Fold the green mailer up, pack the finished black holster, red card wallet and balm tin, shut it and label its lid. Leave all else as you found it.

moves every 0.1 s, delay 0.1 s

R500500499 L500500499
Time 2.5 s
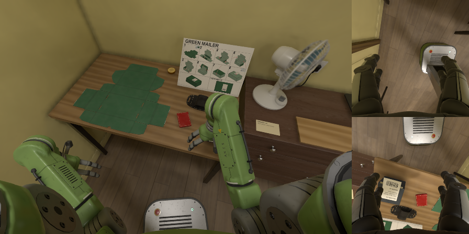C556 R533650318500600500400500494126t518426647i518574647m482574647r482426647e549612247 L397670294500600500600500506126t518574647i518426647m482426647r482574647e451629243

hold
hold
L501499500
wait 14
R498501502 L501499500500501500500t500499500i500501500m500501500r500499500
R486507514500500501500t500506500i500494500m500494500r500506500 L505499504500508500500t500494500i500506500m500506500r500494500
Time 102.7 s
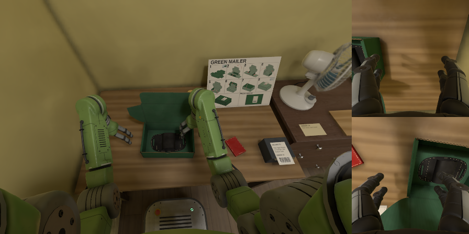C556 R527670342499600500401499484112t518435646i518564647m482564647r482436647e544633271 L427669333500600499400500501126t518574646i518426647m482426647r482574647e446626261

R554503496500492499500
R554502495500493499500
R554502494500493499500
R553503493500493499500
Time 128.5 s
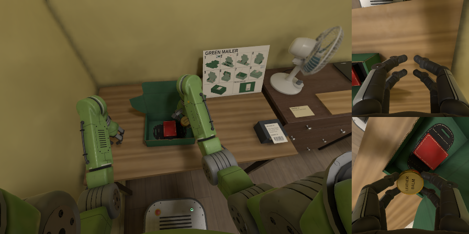C556 R511666357501600500430501571043t519470646i518529646m482528646r482471646e536627287 L427670333499600499400499501013t518514647i518486647m482486647r482514647e446626260

R452506505500501501500i502461483m502463484r502538483
R458505504500501501500i502461483m502463484r502538483
R476502502i502461484m502463484r502538484
Ri502461484m502463484r502538484
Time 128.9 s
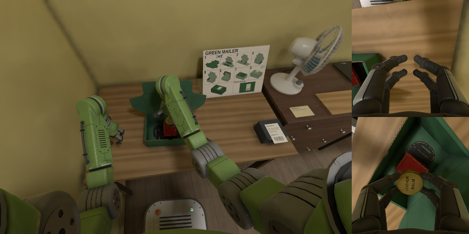C556 R493669359501600499431501572043t519471646i518529646m482528646r482471646e527625292 L427670333499600499400499501013t518514647i518486647m482486647r482514647e446626260

Ri502461484m502463484r502538484
Ri502461484m502463484r502538484
R501499500i502461484m502463484r502538484
Ri502461484m502463484r502538484
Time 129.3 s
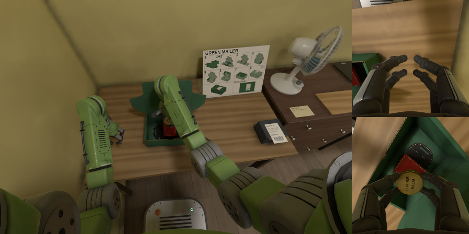C556 R492669359500600500431500572043t519471646i518529646m482528646r482471646e526625293 L427670333499600499400499501013t518514647i518486647m482486647r482514647e446626260

R501511499i502461484m502463484r502538484
R501528499501501500500i502461484m502463484r502538484
R501533499i502461484m502463484r502538484
R501527499i502461484m502463484r502538484
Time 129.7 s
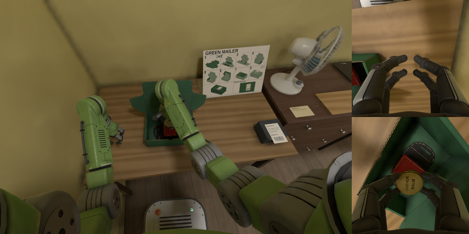C556 R492677359500600500431500573043t519471646i518529646m482528646r482471646e527627292 L427670333500600499400500501013t518514647i518486647m482486647r482514647e446626260

R501521499i502461484m502463484r502538484
R501518499i502461484m502463484r502538484
R501512498i502461484m502463484r502538484
R501505498i502461484m502463484r502538484
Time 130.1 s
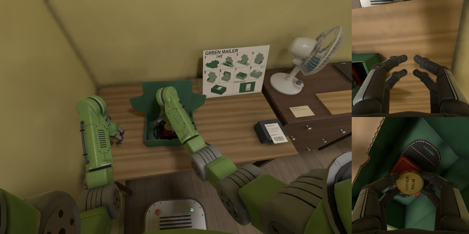C556 R492686359500600500431500573043t519471646i518529646m482528646r482471646e527629291 L427670333499600499400499501013t518514647i518486647m482486647r482514647e446626260

Ri502461484m502463484r502538484
Ri502461484m502463484r502538484
Ri502461484m502463484r502538484
Ri502461484m502463484r502538484
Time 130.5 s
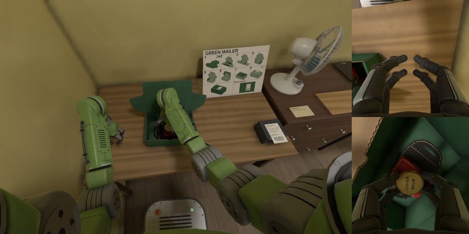C556 R492687359500600500431500573043t519471646i518529646m482528646r482471646e528629290 L427670333500600499400500501013t518514647i518486647m482486647r482514647e446626260

Ri503461484m503463484r503538484
Ri503461484m503463484r503538484
Ri503461484m503463484r503538484
Ri503461484m503463484r503538484
Ri503461484m503463484r503538484
Ri503461484m503463484r503538484
R501499499t499517494i502473491m502474491r502526491 L503496501501502500500t500496500i500504500m500504500r500496500
Rt500504499i500493499m500494499r500507499 L512485506503509500500t500495500i500505500m500506500r500495500
Rt500499500i500501500m500501500r500499500 L520474511504516501500t500495500i500505500r500495500
Rt500499500i500501500m500501500r500499500 L523470514505518501500t500495500i500505500m500506500r500494500
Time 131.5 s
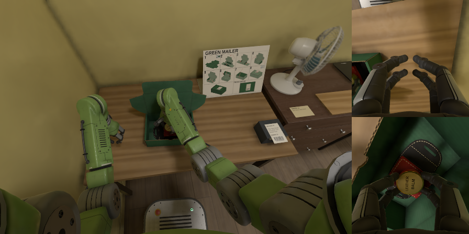C556 R492687359500600500431500573044t518470646i518529646m482528646r482470646e528629290 L429667334500600501400500506007t518511647i518488647m482488647r482512647e447625261

R502496499t500499500i500501500m500501500r500499500 L523470515505518501500t500495500i500505500m500506500r500494500
R501486499t500498500i500502500m500502500r500499500 L523471514505518502500t500496500i500505500
R500474499t500493500i500507500m500508500r500493500 L523471514505518502500t500495497i500508496m500509496r500492496
R500462500t500490500i500510500m500511500r500490500 L523471514505518502500t500487494i500519491m500519490r500481490
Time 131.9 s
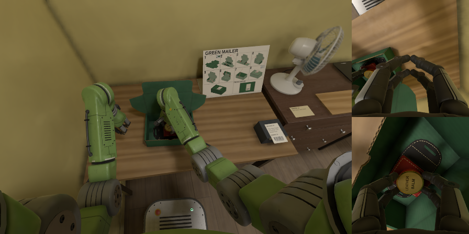C556 R492685359500600500432500573049t519467646i518532646m482531646r482468647e528629290 L438655341498600509406496533000t518506647i518493647m482493648r482507648e448620264

R503459499500498500500t500494501i500507500m500508500r500492500 L523470515506519502500t500494497i500509496m500509496r500491496
R508467498499492501500r500496500 L523471515506519503500t500496499i500506498m500506498r500494498
R512477498499487502500 L523471516505518503500i500505498r500495498
R515484497500484503500 L523472516505517503500t500497498m500506497
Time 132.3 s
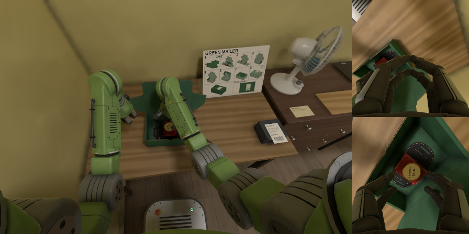C556 R494669359499600501428499569065t519459647i518540646m482540647r482459647e528626292 L448642348498599517418489557000t518505646i518494647m482494647r482506647e450615268

R517488497500482503500 L523472516505518504500m500506497
R518490497500481503500 L523472516506518505500
R517489498500481503500 L523471517506518505500m500505497
R516489498500482503500 L523472517505518504500i500505498
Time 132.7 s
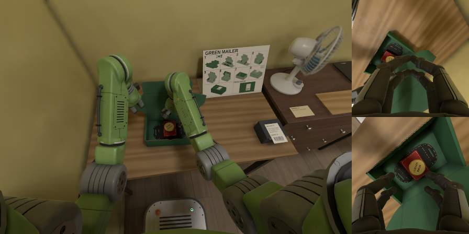C556 R500664358494600500413495549065t519460647i518540646m482540646r482459647e532626290 L458631355498597525437479575000t518506646i518494647m482494647r482506647e453609273

R517489498501482503500 L523473517505517505500
R517489498501482503500 L523474518506517506500r500495498
R516489499501482503500 L523475520506517506500t500497499m500505498
R516489499502482503500 L523476521505517506500i500504498r500496498
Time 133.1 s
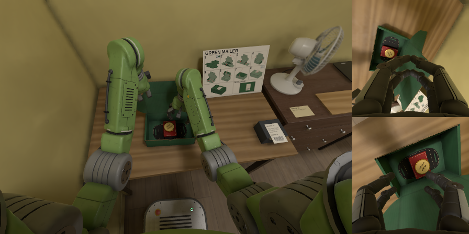C556 R507659358489599499403490524065t519460647i518540646m482540646r482459647e536624289 L467619363497595532460469586000t518506646i518494647m482494647r482506647e457602280

R517489499502481503500 L521481523505517506500
R517489499502481504500 L518489527506517507500
R517489500502482504500 L514497526505515506500
R516490501503482503500 L508500515503509504500r500496498
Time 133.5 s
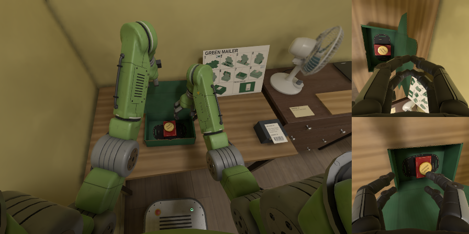C556 R514655358484599499401484496065t519460647i518540646m482540646r482459647e540621288 L476612374497592539486461591000t518506646i518494647m482494647r482506647e462597288

R516489501503482503500 L501499504502503501500
R516489500503482503500 L499499498
R516489500503482503500 Lm500504498
R516489502503482503500
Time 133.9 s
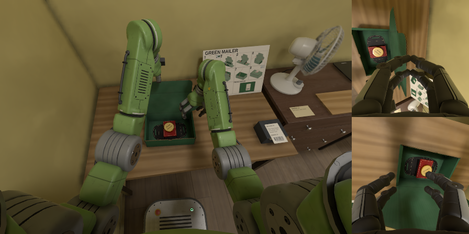C556 R521650358480598498407480470065t519460647i518540646m482540646r482459647e543617288 L478611378498591542495458591000t518506646i518494647m482494647r482507646e463597290

R516490504504482504500 L499500499t500498498
R516490505504483504500 Li500504498
R516490505504483503500
R515490505505482503500
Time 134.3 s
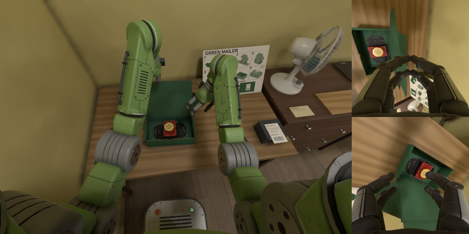C556 R527646360474597497420477445065t519460647i518540646m482540646r482459647e547612289 L478612378498591542495458591000t518507646i518494646m482494646r482506646e463597290

R515491506505482504500 Lt500497499
R514491508505483504500
R513491510505483504500 Lr500497498
R513493511505483503500
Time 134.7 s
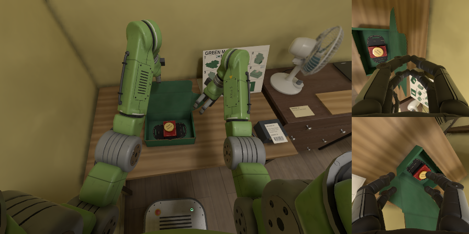C556 R534642363470595497438478425065t519460647i518540646m482540646r482459647e550607292 L478612378498591542495458590000t518507646i518494646m482494646r482506646e463597290

R512494513506483503500
R510494514506483504500
R509495515506483504500
R507496516507483504500
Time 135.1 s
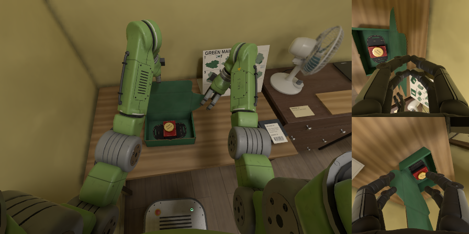C556 R539640369465594496461481410065t519460647i518540646m482540646r482459647e553603297 L478612378498591542495458590000t518507646i518494646m482494646r482507646e463597290

R505498517507483504500
R504499517507483504500
R503500517508484503500 Lt500498499i500503498
R501501518508484503500
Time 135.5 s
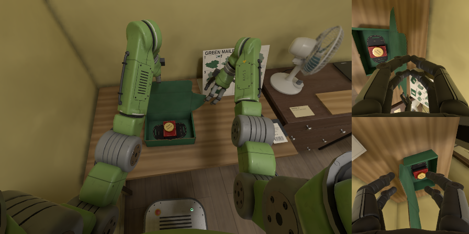C556 R541639377461592495486489402065t519460647i518540646m482540646r482459647e556599305 L478612378498591542495458590000t518507646i518494646m482494646r482507646e463597289

R499501515507486503500
R499499508504492502500 Li500503499
hold
hold
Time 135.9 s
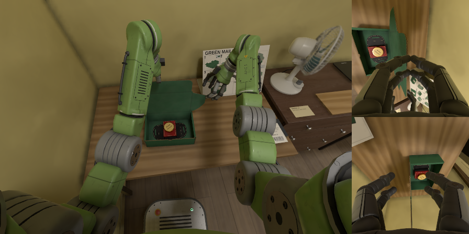C556 R542640383458591495506497400065t519460647i518540646m482540646r482459647e557596310 L478612378498591542495458590000t518507646i518494646m482494646r482507646e463597289

hold
hold
hold
R498500498 L498500498
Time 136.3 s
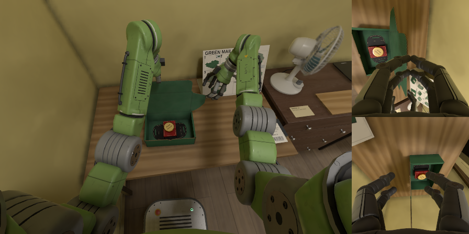C556 R542640383458591495506497400065t519460647i518540646m482540646r482459647e557596310 L478611378498591542495458590000t518507646i518493646m482494646r482507646e463597289

hold
Lm500503498
Lt500497499
hold
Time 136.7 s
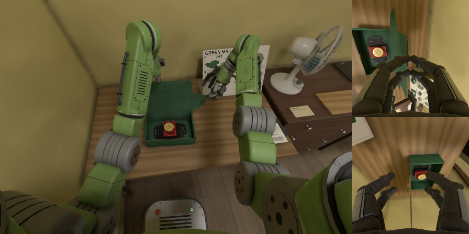C556 R541640383458591495506497400065t519460647i518540646m482540646r482459647e557596310 L478612378498591542495458590000t518507646i518493646m482494646r482507646e463598289

Rt500504500i500496500m500496500r500504500
Rt500510500i500490500m500490500r500510500 L500499500
Rt500512500i500488500m500488500r500512500 L500501501
Rt500508500i500492500m500492500r500508500 L500507501t500498499
Rt500509498i500487498m500487498r500513498 L499514499
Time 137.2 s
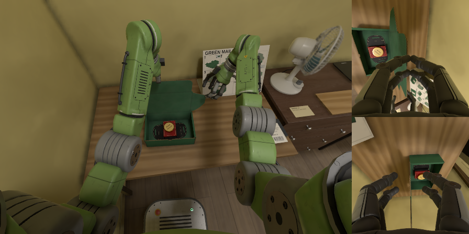C556 R541640383458591495506497400049t519468647i518533647m482533647r482467647e557596310 L478612378498591542495458591000t518506646i518493646m482494646r482507646e463598289

Rt500503500i500498500m500498500r500502500 L499517498
Rt500505499i500494499m500494499r500506499 L499515495501500500500
Rt500499501i500501501m500501501r500499501 L501511485503500500500
L501508476505500501500t500496499i500506498m500506498r500495498
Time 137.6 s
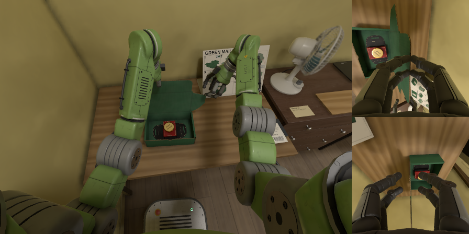C556 R541640383458591495506497400034t519475646i518525646m482525646r482474646e557596310 L478618378498591542495458590000t518506646i518493646m482494646r482507646e462602288

Rm500502501 L501511472505500501500t500486493i500520490m500520490r500480490
Ri500501500 L501516474505500501500t500477487i500532479m500532479r500468480
R499500500 L501522477505500501500t500474484i500535475m500534476r500464476
L501528480504500501500t500478487i500530480m500529481r500468481
